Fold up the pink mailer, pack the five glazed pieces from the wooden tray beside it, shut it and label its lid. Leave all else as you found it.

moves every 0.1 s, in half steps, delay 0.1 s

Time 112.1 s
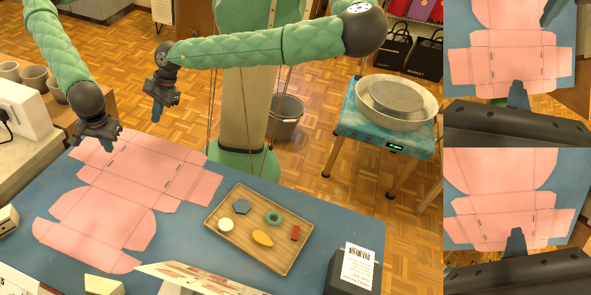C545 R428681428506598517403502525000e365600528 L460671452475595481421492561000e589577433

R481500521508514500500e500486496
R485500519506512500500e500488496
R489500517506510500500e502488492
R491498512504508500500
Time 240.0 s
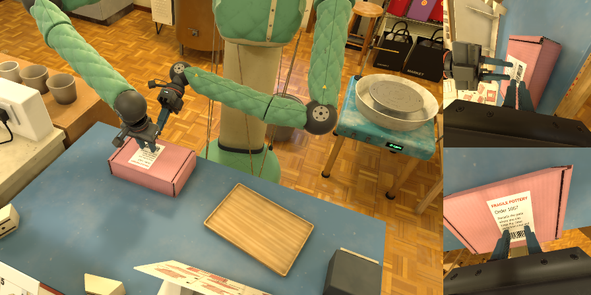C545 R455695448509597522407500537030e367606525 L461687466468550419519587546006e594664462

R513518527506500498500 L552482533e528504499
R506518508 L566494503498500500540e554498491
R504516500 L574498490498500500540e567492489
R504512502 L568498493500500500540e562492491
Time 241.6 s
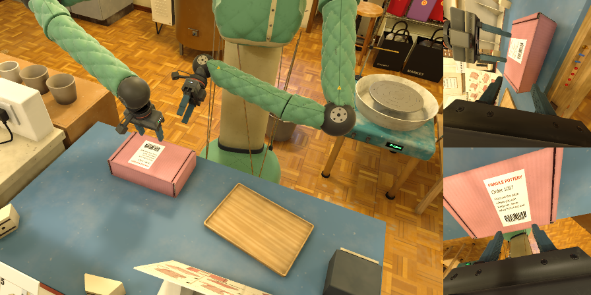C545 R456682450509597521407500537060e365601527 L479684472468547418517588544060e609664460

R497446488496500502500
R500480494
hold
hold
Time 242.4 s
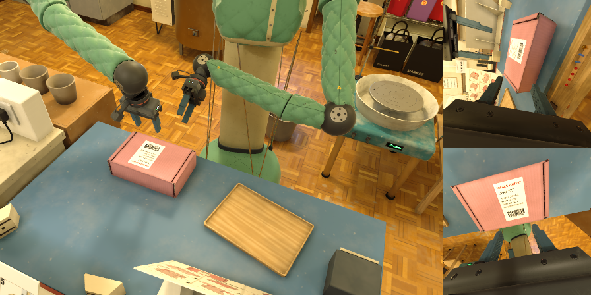C545 R455675449508598520407500537060e365599527 L479684472468547418517588544060e609664460

R504498504
hold
hold
R502496502
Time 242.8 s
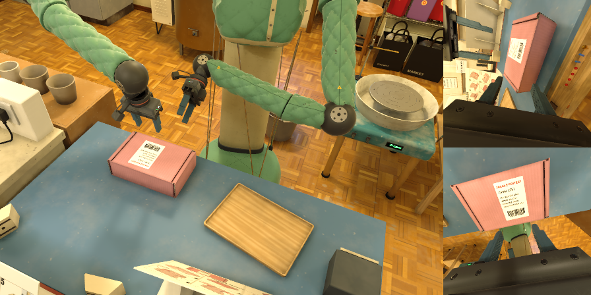C545 R456675449508598520407500537060e365599527 L479684472468547418517588544060e609664460

hold
hold
hold
hold
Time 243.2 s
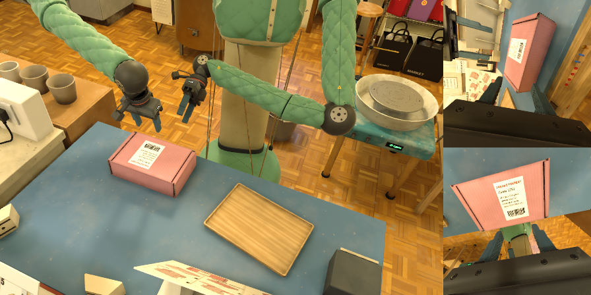C545 R456675449508598520407500537060e365599527 L479684472468547418517588544060e609664460

done
